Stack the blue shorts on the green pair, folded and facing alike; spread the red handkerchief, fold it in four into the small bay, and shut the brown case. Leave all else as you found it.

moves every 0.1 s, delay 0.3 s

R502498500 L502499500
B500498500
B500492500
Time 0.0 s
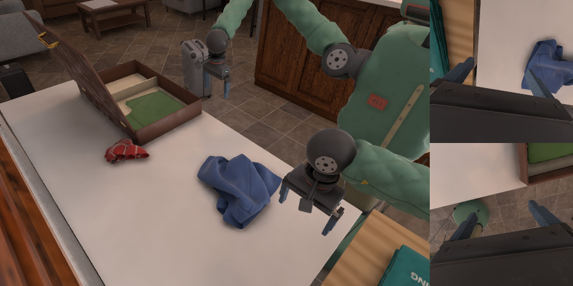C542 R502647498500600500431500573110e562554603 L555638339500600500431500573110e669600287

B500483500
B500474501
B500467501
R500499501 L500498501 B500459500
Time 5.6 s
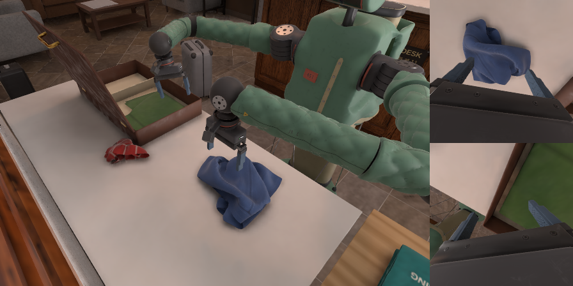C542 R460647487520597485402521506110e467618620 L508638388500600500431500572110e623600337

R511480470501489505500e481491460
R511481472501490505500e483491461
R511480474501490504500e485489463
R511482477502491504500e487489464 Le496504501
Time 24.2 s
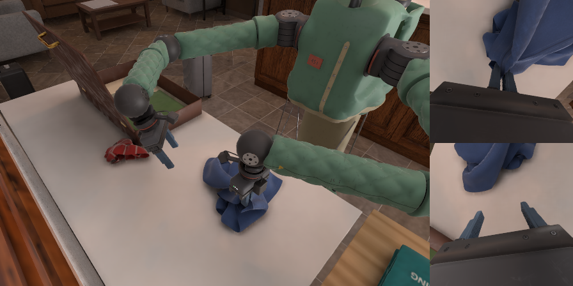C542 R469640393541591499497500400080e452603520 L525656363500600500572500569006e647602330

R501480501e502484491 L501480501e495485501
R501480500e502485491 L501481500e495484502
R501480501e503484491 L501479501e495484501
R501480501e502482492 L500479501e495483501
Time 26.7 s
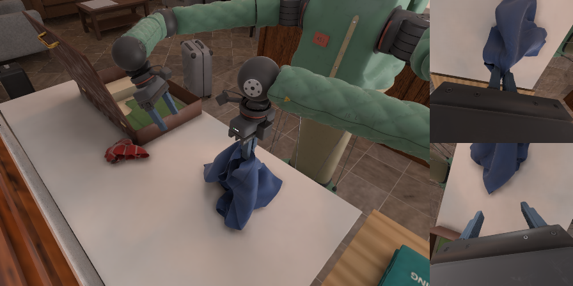C542 R467619411542589482472495404080e448587549 L522614371500600500573500569006e641573331

R498494525498509496500 L497465511e486484504
R499494524498509496500 L498465511
R499494525498510496500 L499465511
R499494525497509496500 L499467511e488481505
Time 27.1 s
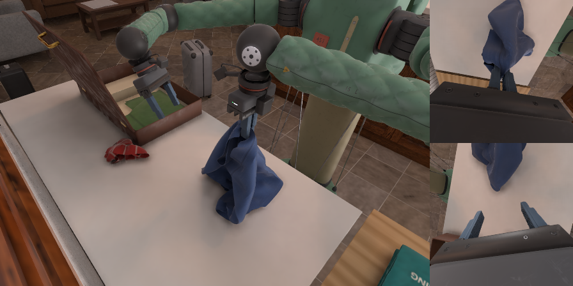C542 R465617421543586473458492410080e449589563 L520601376500600500573500569006e637566332

R498494524497509496500 L498466511e489468507
R498494524498509495500 L498465511e490469507
R498493525498509495500 L499464511e488478507
R498493525498509495500 L499466511e487479508
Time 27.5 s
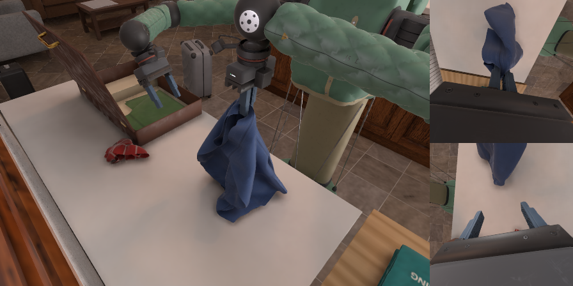C542 R464616432544582464446492416080e451589578 L519587381500600500573500569006e634556334

R499494523498508495500 L499468510e492470509
R500496515498505497500 L500478506e494474508
L501490502e495491504
hold
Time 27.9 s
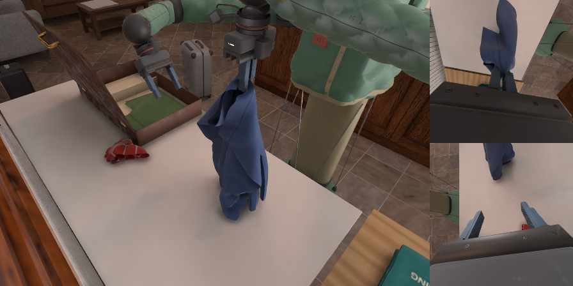C542 R462614442544578456435494425080e455588593 L518573385500600500573500569006e631543337

hold
hold
R501498501
L503497502
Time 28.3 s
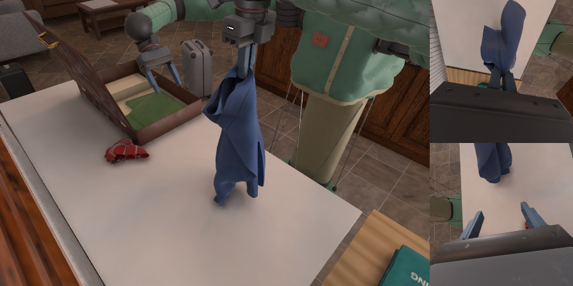C542 R462613444544577453432494427080e455588594 L517570386500600500572500569006e632540338

L504497502
R502498500
hold
hold
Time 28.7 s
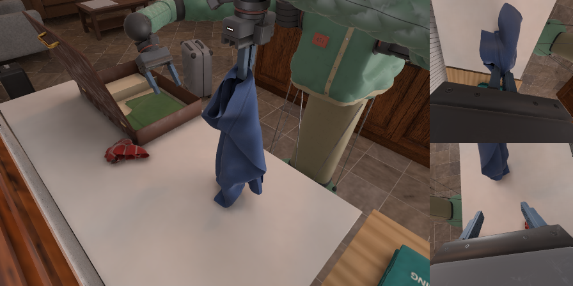C542 R462613445544577453432494427080e456588595 L517570387500600500572500569006e632540338

hold
hold
hold
hold
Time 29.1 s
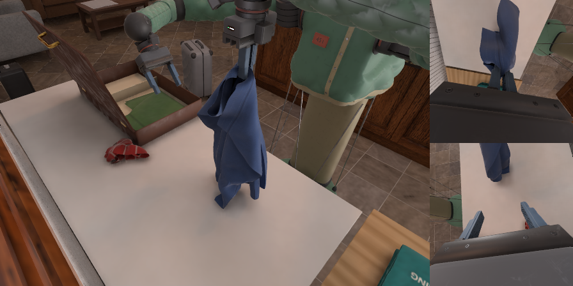C542 R462613444544577453432494427080e455588595 L518570386500600500572500569006e632540338

hold
hold
hold
hold
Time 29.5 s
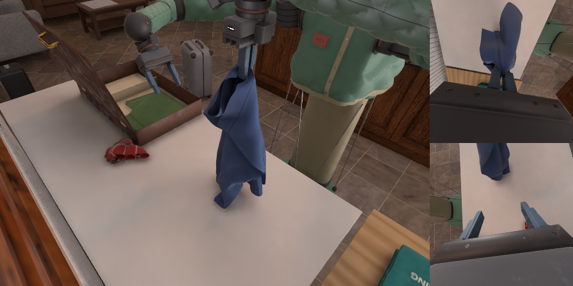C542 R462613445544577453432494427080e455588595 L518570387500600500572500569006e632540338

hold
hold
hold
hold
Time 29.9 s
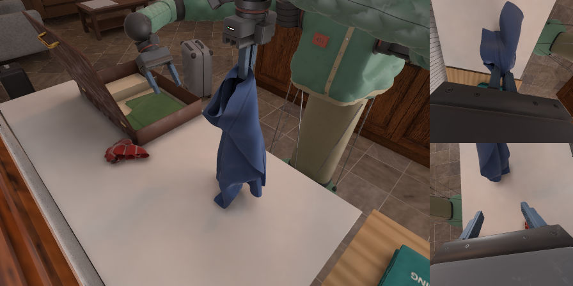C542 R462613444544577453432494427080e455588595 L518570386500600500572500569006e632540338

hold
hold
hold
hold
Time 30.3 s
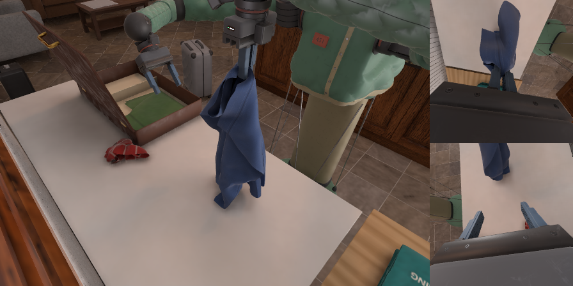C542 R462613444544577453432494427080e455588595 L518570387500600500572500569006e632540338

hold
hold
hold
hold
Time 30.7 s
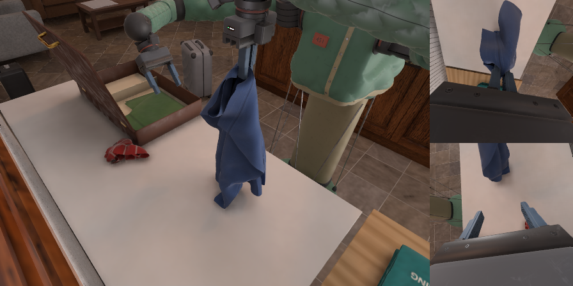C542 R462613444544577453432494427080e455588595 L518570387500600500572500569006e632540338

hold
hold
hold
hold
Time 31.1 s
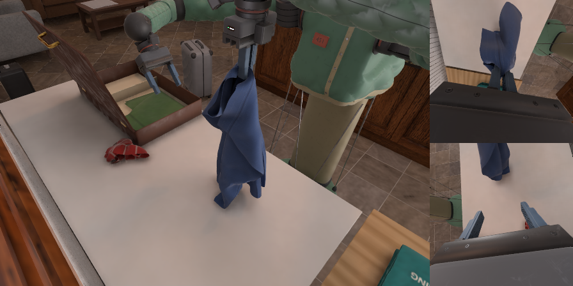C542 R462613444544577453432494427080e455588595 L518570387500600500572500569006e632540338

hold
hold
hold
hold
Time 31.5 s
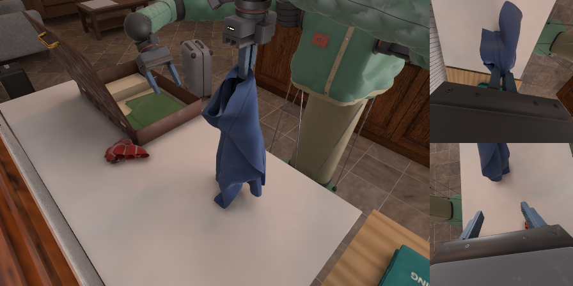C542 R462613444544577453432494427080e455588595 L518570387500600500572500569006e632540338

hold
hold
hold
hold
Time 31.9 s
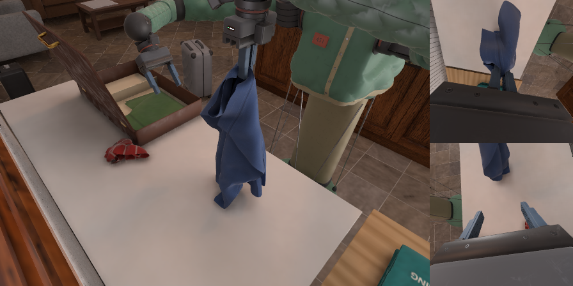C542 R462613444544577453432494427080e455588595 L518570387500600500572500569006e632540338

hold
hold
hold
hold
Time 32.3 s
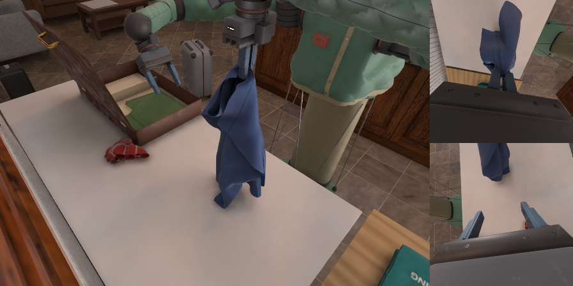C542 R462613444544577453432494427080e455588595 L518570387500600500572500569006e632540338

hold
hold
hold
hold
hold
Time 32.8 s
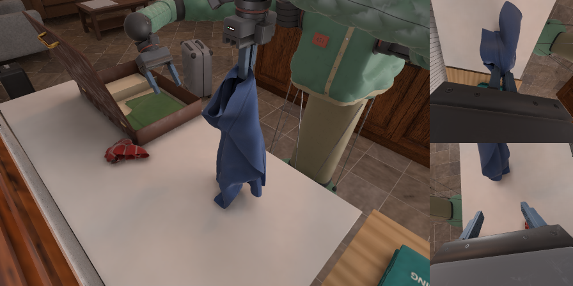C542 R462613444544577453432494427080e455588595 L518570387500600500572500569006e632540338

hold
hold
hold
hold
R508493487495501494497e497505489
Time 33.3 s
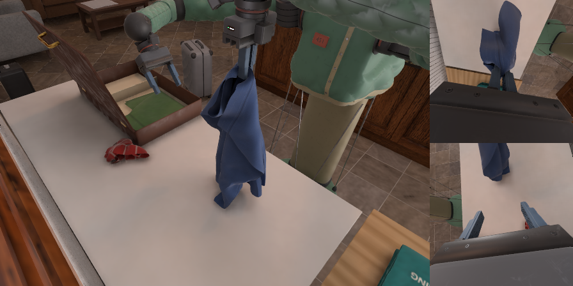C542 R462613444544577453432494427080e455588595 L518570387500600500572500569006e632540338

R514488475490501488500e496511484
R517486468487501486497
R517487468487501486493
R516485469487502486500
R517485470486501485497
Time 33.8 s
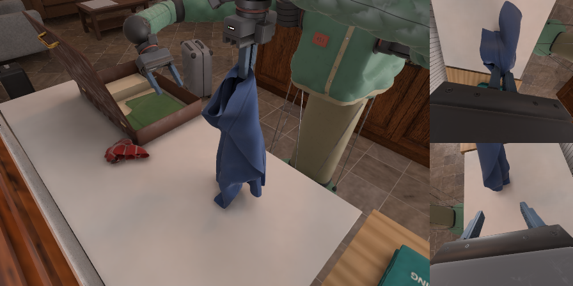C542 R466610436553564445431495428074e455591591 L518570387500600500572500569006e632540338

R517485471486501485500e499526478
R516485470487501486497e499526475
R516484470487501486500e500529472
R516484470487501485496e502534470
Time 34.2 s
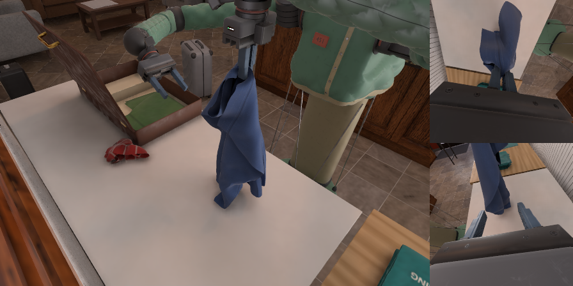C542 R473605424563541434429497430067e454600584 L518570387500600500572500569006e632540338

R516485470487501485500e505542467
R514486473488500486500e509549465
R509491484492500491500e509539474
R505495494
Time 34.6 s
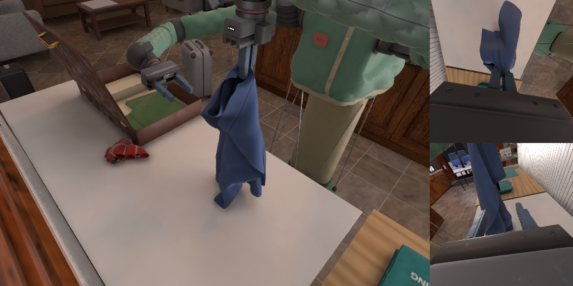C542 R479598411568514428428499431060e455612574 L518570386500600500572500569006e632540338

L502497501
hold
hold
hold
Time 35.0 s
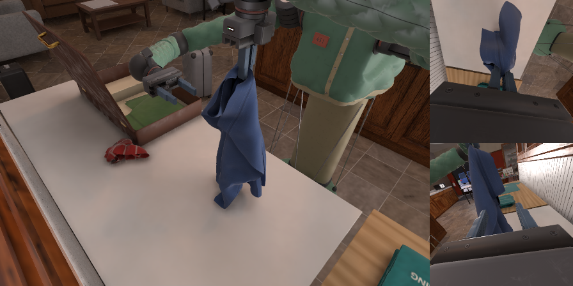C542 R480597407569503428428500431060e457621570 L518570387500600500573500569006e632540338

R502498498
R503498498
hold
R503499500
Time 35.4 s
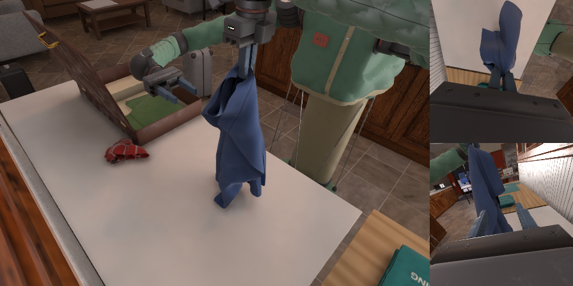C542 R481597407569504428428500431060e457621569 L518570386500600500572500569006e632540338

hold
hold
hold
hold
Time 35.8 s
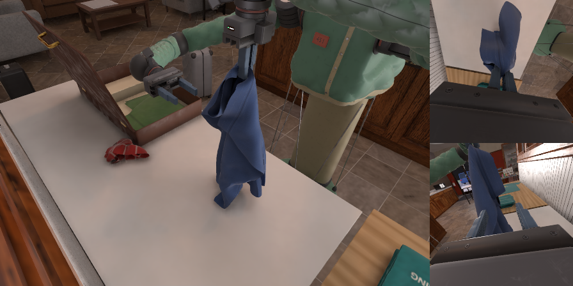C542 R481597406569504428428500431060e457622569 L518570387500600500572500569006e632540338

hold
hold
hold
hold
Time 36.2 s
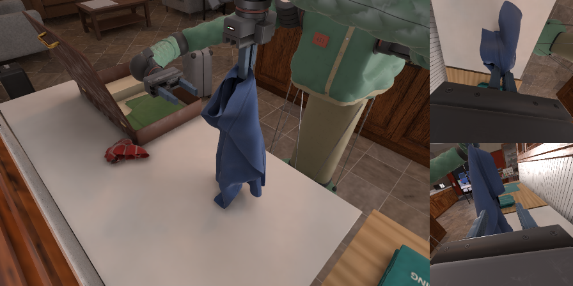C542 R481597406569504428428500431060e457622569 L518570386500600500572500569006e632540338

hold
hold
hold
hold
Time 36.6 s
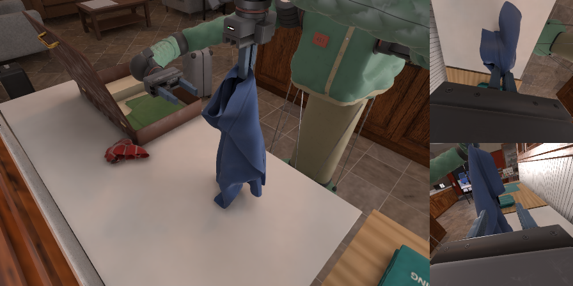C542 R481597406569504428428500431060e457622569 L518570386500600500572500569006e632540338

hold
hold
hold
hold
hold
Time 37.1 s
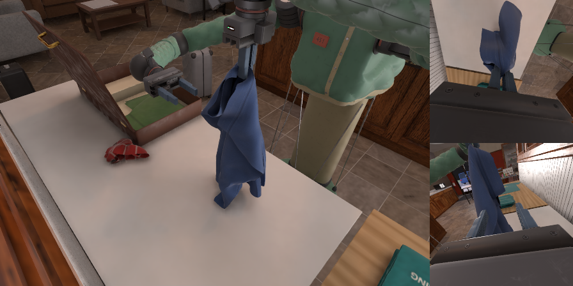C542 R481597406569504428428500431060e457622569 L518570386500600500572500569006e632540338

hold
hold
hold
hold
R504497501 L502497500500506500500
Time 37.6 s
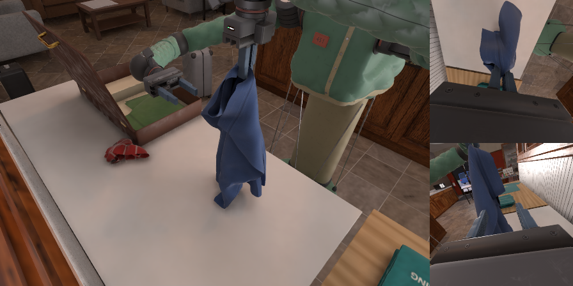C542 R481597406569504428428500431060e457622569 L518570386500600500572500569006e632540338

R507495503500500500497 L501496500500512500500
R509494504 L501496500500515500500
R508495504 L502496500500515500500
R508495504 L502496499500515500500
R508495504 L501495499500515500500
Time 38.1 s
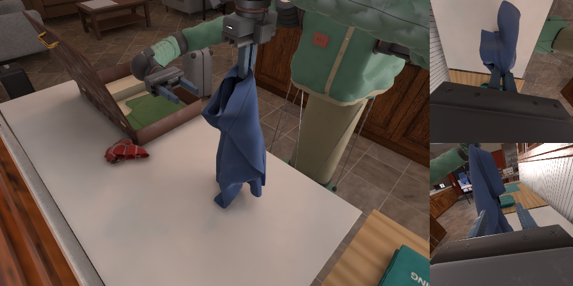C542 R482596407569504428428500431058e457621570 L517569386500600500580500560006e631541338

R509495504 L501495500500515501500
R508495504 L501496500500516501500
R509495505500500501497 L501496500500516500500e495502501
R509495504 L501496499500515500500e496494503
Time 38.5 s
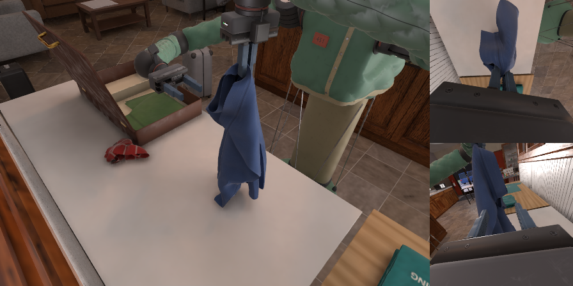C542 R485594409569504428428500431057e458621572 L517568386500600500591500542006e630543338

R508495504 L501495500500515500500e497496502
R508495504 L502496500500515500500e495502501
R509495504 L501496499500515500500e493504501
R509495504 L501496499500515500500
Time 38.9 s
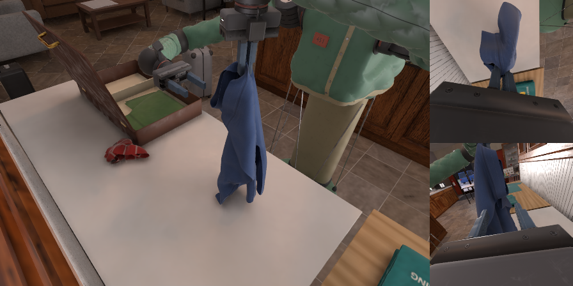C542 R488593411569504428428500431054e457620573 L517568386500600500598500518006e631541338

R508495504 L501495500500515500500
R508495504500500500497 L501495500500515500500e495498502
R509495504 L501495500500515500500e496496502
R508495504 L502495500500515500500e496501501
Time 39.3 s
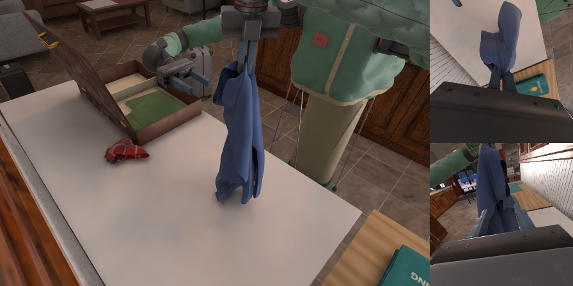C542 R491592412569504428428500431054e457619575 L517567386500600500600500499006e630541338

R508495504500500500495e499500498 L502496500500515500500e494506500
R509495504e499500498 L501497499500515500500e494505500
R509495504e500500498 L501496499500515500500e496496502
R508495504e500501498 L501495500500515500500e499489504
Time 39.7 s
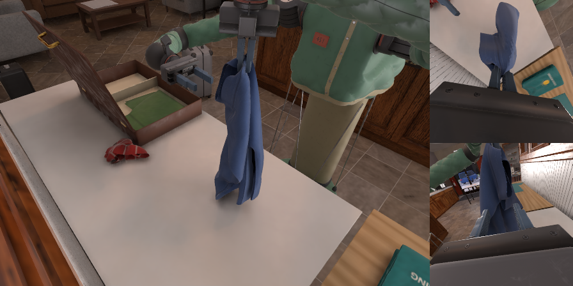C542 R493590414569504427427500431049e457618577 L517566386500600500597500477006e630540338

R508495504e500501498 L501495500500515500500e498492503
R509495505500500500497e500501498 L501495500500515500500e495501501
R509495504e500501498 L501496499500515500500e493506500
R508496504e500502498 L501497499500515500500e493507500
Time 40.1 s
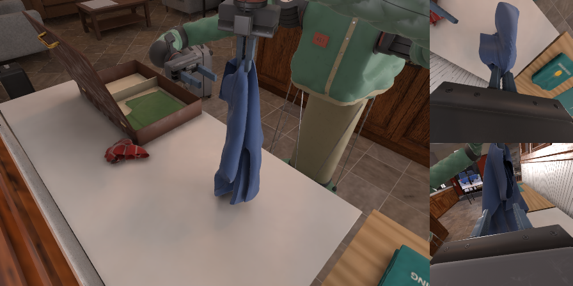C542 R496589415569504428427500431049e457617578 L516565385500600500590500457006e631536339

R508495503e500502498 L501496499500515500500
R508495504e500502498 L502495500500515500500
Re500502496 L502496500500509500500
hold
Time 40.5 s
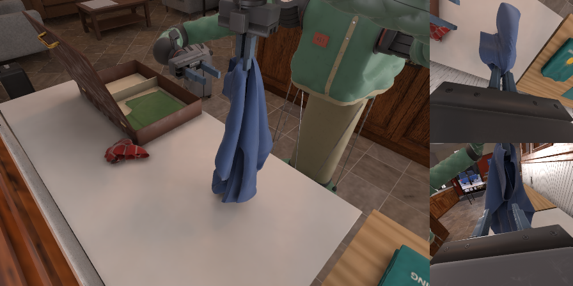C542 R499587417569504428427500431046e457616580 L516564385500600500579500438006e630537339

R502498500
hold
hold
hold
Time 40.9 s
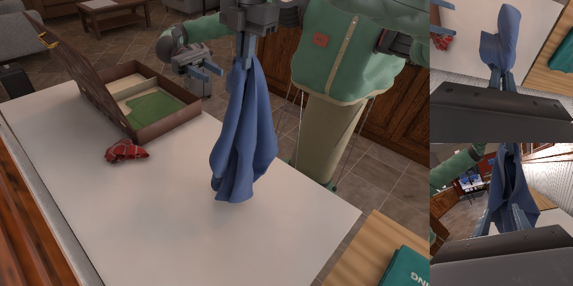C542 R501587418569504428428500431046e457615580 L516563385500600500571500430006e630537339

hold
L502498499
L502498499500501500500
hold
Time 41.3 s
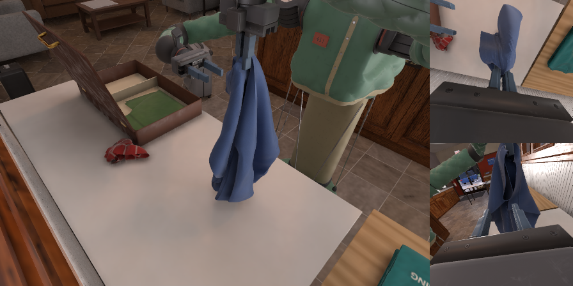C542 R501587418569504428428500431046e457615580 L516564385500600500572500430006e630537339

hold
hold
hold
hold
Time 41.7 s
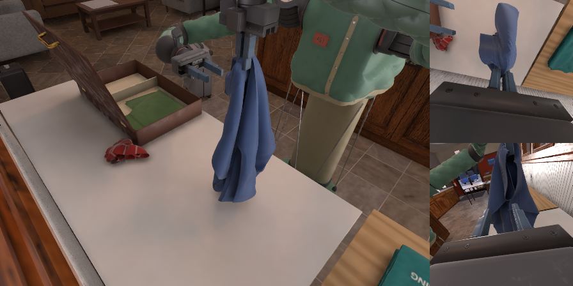C542 R501587418569504428428500431046e457615580 L516564384500600500571500430006e630538339

hold
hold
hold
hold
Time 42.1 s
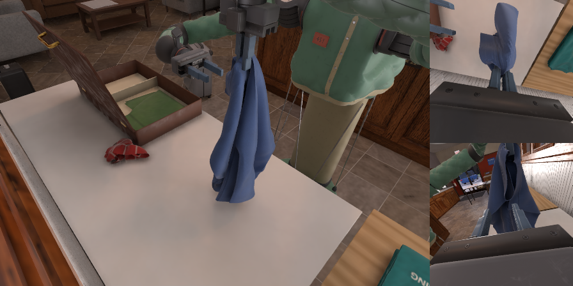C542 R501587418569504428428500431046e457615580 L516564385500600500571500430006e630538339

hold
hold
hold
hold
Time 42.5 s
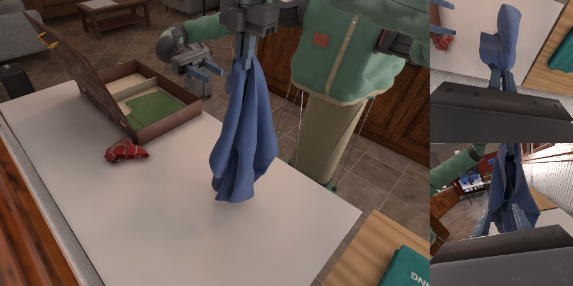C542 R501587418569504428428500431046e457615580 L516564385500600500571500430006e630538339

hold
hold
hold
hold
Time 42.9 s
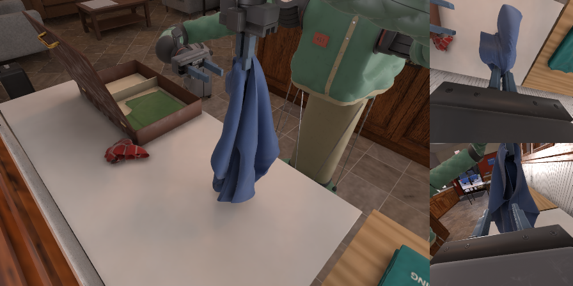C542 R501587418569504428428500431046e457615580 L516564385500600500571500430006e630538339

hold
hold
hold
hold
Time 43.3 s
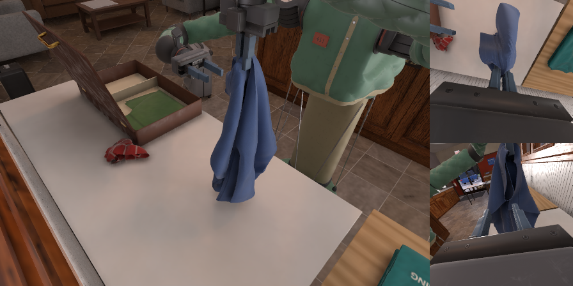C542 R501587418569504428428500431046e457615580 L516564385500600500571500430006e630538339

hold
R504500488500500500504
R506502476500500500506
R509503471e496508466
R511502474e496505470
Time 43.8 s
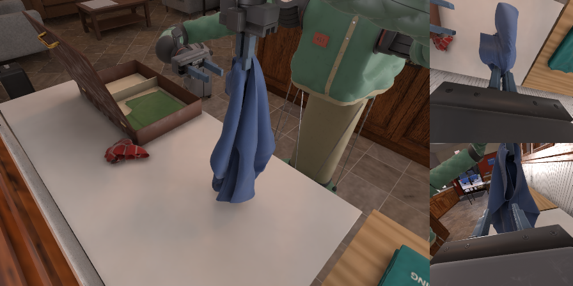C542 R501587418569504428427500431046e457616579 L516564385500600500571500430006e630538339

R514499478e497504473
R519499480e498504473
R520497482e498502475
R520499482e499504474
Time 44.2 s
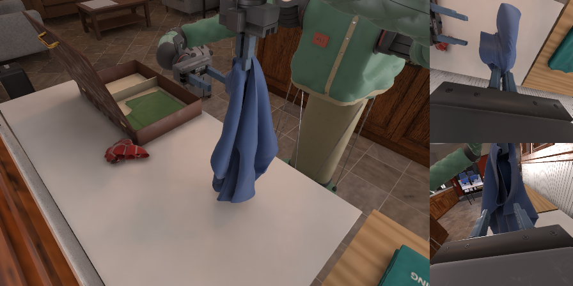C542 R504588407569504428428501431052e456617567 L516564384500600500571500430006e630538339

R515498486e499503480
R509499492
R504499497
hold
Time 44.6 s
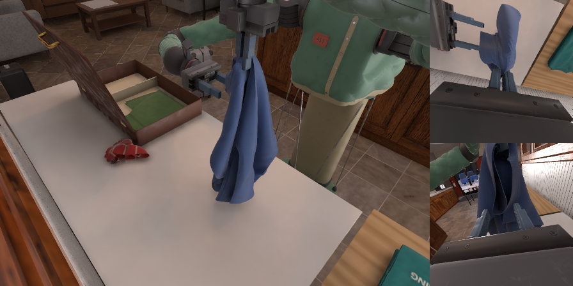C542 R512588398569504428428500431052e455617559 L516564385500600500571500430006e630538339

hold
R502498501500500500488
hold
hold
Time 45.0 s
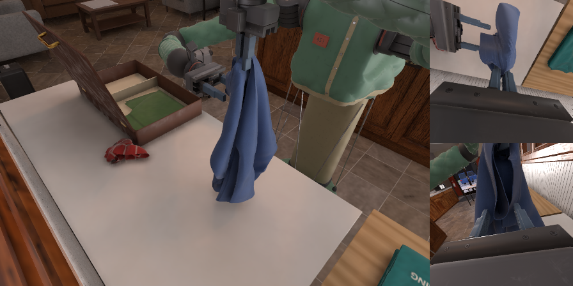C542 R512588398569504428428500431052e455617558 L516564385500600500571500430006e630538339

hold
R501498500500500501482
hold
hold
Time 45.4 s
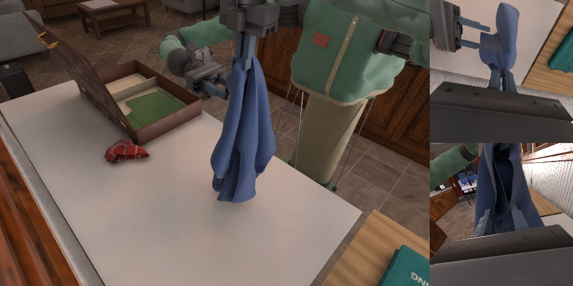C542 R513588398569503428428501431040e455617558 L516564384500600500571500430006e630538339

R502499500
R502499500500500500490
R502499500500500500490
R502498500500500500496
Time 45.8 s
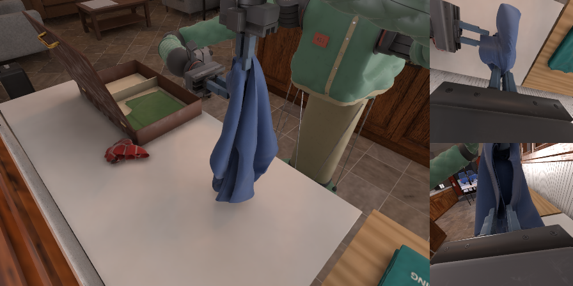C542 R512588398569504428428500431022e455616558 L516564385500600500571500430006e630538339

hold
hold
hold
hold
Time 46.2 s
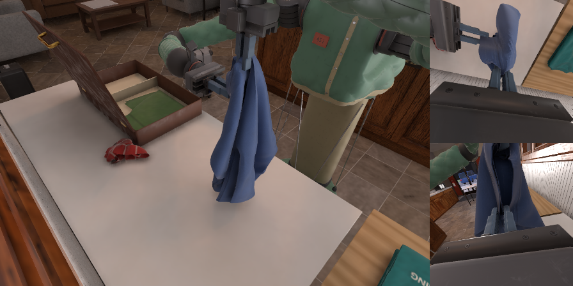C542 R512588398569504428428500431009e455616558 L516564385500600500571500430006e630538339

hold
hold
hold
hold
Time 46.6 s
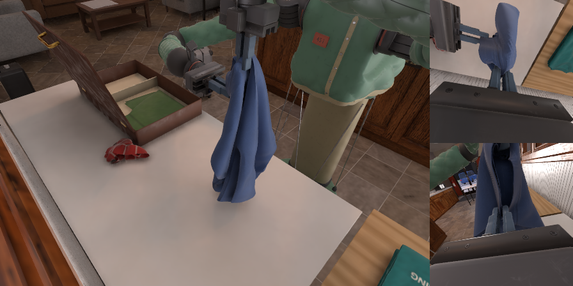C542 R512588398569504428428500431009e455616558 L516564385500600500571500430006e630538339

hold
hold
hold
hold
hold
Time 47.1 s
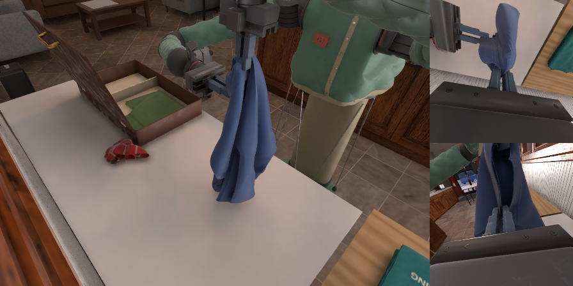C542 R512588398569504428428500431009e455616558 L516564385500600500571500430006e630538339

hold
hold
hold
hold
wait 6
